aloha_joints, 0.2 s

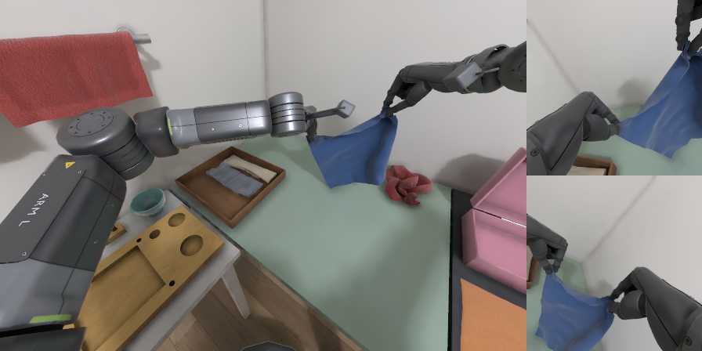R joints 110 49 -73 88 80 -53 13, 660 -198 1087, 42 17 -89, 77 45 45, 0, tips 14 40 125, 17 54 126, 7 45 62, -10 43 56, -22 42 51. L joints 113 21 -94 90 47 -60 88, 660 -27 995, 36 -29 -89, -93 -1 -37, 0, tips 14 -41 126, 16 -54 126, 7 -45 63, -10 -43 56, -22 -42 51. Torso joints 174. Base. Head 12 32. Camera 171 17 1262, 73 17 -66, 20 -98 -4
[1.980, 0.359, -1.634, 1.571, 0.821, -1.043, 1.536, 0.00, 0.014, -0.041, 0.126, 0.016, -0.054, 0.126, 0.007, -0.045, 0.063, -0.010, -0.043, 0.056, -0.022, -0.042, 0.051, 1.922, 0.856, -1.276, 1.543, 1.393, -0.921, 0.227, 0.00, 0.014, 0.040, 0.125, 0.017, 0.054, 0.126, 0.007, 0.045, 0.062, -0.010, 0.043, 0.056, -0.022, 0.042, 0.051, 0.174, 0.000, 0.000, 0.000, 0.202, 0.550]

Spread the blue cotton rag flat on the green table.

[2.017, 0.366, -1.644, 1.513, 0.934, -0.959, 1.360, 0.00, 0.018, -0.068, 0.115, 0.021, -0.027, 0.114, 0.007, -0.045, 0.063, -0.010, -0.042, 0.056, -0.021, -0.042, 0.051, 1.889, 0.849, -1.236, 1.457, 1.558, -0.909, -0.057, 0.00, 0.016, 0.053, 0.120, 0.019, 0.040, 0.121, 0.007, 0.045, 0.062, -0.010, 0.043, 0.056, -0.021, 0.041, 0.051, 0.174, 0.000, 0.000, 0.000, 0.202, 0.550]
